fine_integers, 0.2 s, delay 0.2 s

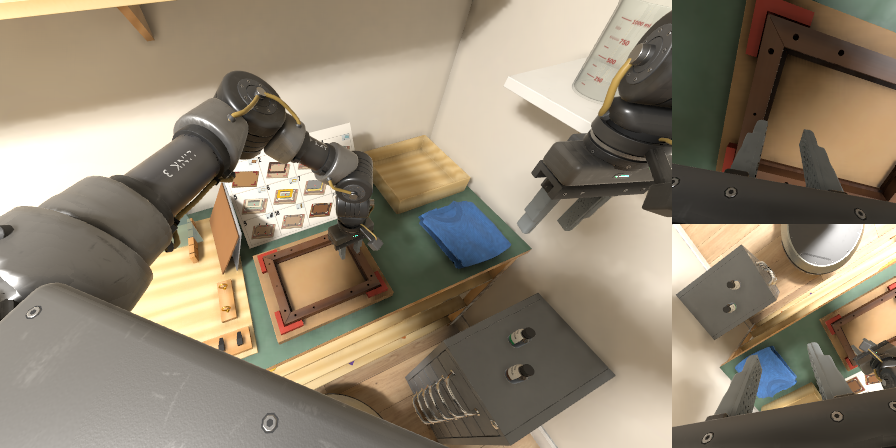R 450 -171 462, 0 0 -100, -42 91 0, 50. L 536 135 93, 0 0 -100, -74 67 0, 36. Base. Head 20 52. Camera 121 25 767, 58 21 -79, 34 -94 0
45016,-17108,46155,6713,-30644,-20,5048,53603,13481,9348,12663,-28739,5,3598,0,0,0,3476,9075

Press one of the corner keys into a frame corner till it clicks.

44997,-17036,46178,6713,-30647,2,5048,45180,20235,10366,16513,-26700,13,5250,0,0,-3,3465,9074
